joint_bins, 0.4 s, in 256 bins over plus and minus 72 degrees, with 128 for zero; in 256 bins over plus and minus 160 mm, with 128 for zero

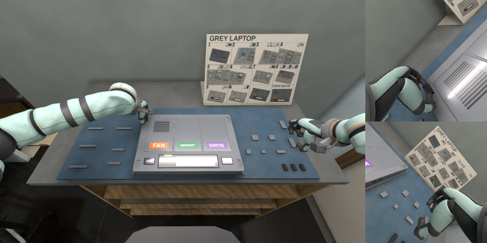R joints 34 108 -42 136 68 -52 80, 402 -348 115, 0 0 -100, 100 1 0, 21, tips 13 16 91, 14 62 91, 5 37 62. L joints 66 52 -63 101 71 -82 90, 551 150 43, -9 -5 -99, -100 2 9, 11, tips 14 -23 91, 15 -55 92, 5 -37 54. Torso joints 244. Base. Head 0 43. Camera 140 -1 524, 64 0 -77, 0 -100 0

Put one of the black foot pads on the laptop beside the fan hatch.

128 128 128 128 128 128 128 65 128 128 128 128 128 128 128 128 128 128 128 128 128 128 128 128 41 127 131 129 127 123 130 128 128 128 128 128 128 128 128 128
